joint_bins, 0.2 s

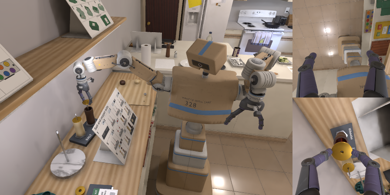R joints -19 139 -63 59 6 76 51, 210 -743 224, 0 0 -100, 43 90 0, 48, tips 0 -30 146, 0 34 146. L joints 164 -3 -147 79 -50 81 -107, 378 157 343, 0 0 -100, 0 -100 0, 126, tips 0 75 146, 0 -74 147. Torso joints 462. Base. Camera 1065 -163 902, -81 -17 -56, -21 98 1

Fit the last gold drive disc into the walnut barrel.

126 126 129 135 128 118 127 66 128 128 128 128 128 128 128 128 128 128 128 128 128 255 128 128 128 128 128 128 128 128 128 128
